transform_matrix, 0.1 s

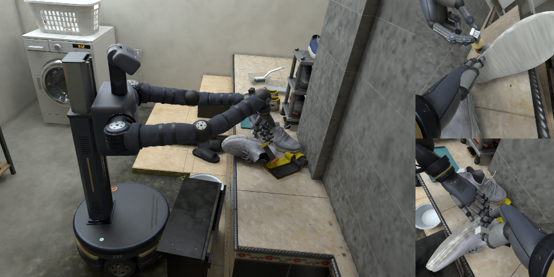R 691 -63 819, -33 6 -94, 89 36 -29, 10, tips 8 33 123, 25 55 124, 10 61 127, -11 43 56, -22 42 51. L 719 37 711, 7 -18 -98, -32 93 -19, 31, tips 56 -104 74, 27 -146 94, 4 -154 102, -18 -145 98, -40 -123 85. Base. Camera 270 -1307 1564, 12 84 -53, 99 -11 6
right matrix: -0.316 0.889 -0.331 0.691 0.933 0.355 0.065 -0.063 0.175 -0.288 -0.941 0.819; gripper: 0.010; thumb: 0.008 0.033 0.123; index: 0.025 0.055 0.124; middle: 0.010 0.061 0.127; ring: -0.011 0.043 0.056; little: -0.022 0.042 0.051
left matrix: -0.946 -0.316 0.067 0.719 -0.323 0.929 -0.183 0.037 -0.004 -0.195 -0.981 0.711; gripper: 0.031; thumb: 0.056 -0.104 0.074; index: 0.027 -0.146 0.094; middle: 0.004 -0.154 0.102; ring: -0.018 -0.145 0.098; little: -0.040 -0.123 0.085
base: 0.000 0.000 0.000

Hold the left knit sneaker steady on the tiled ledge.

right matrix: -0.315 0.889 -0.332 0.692 0.933 0.354 0.063 -0.063 0.174 -0.289 -0.941 0.818; gripper: 0.000; thumb: 0.022 0.072 0.102; index: 0.019 0.034 0.113; middle: 0.005 0.040 0.115; ring: -0.011 0.044 0.055
left matrix: -0.947 -0.316 0.047 0.718 -0.320 0.937 -0.143 0.040 0.001 -0.150 -0.989 0.701; gripper: 0.015; index: 0.028 -0.135 0.105; middle: 0.004 -0.151 0.105; ring: -0.018 -0.143 0.100; little: -0.040 -0.122 0.085
base: 0.000 0.000 0.001
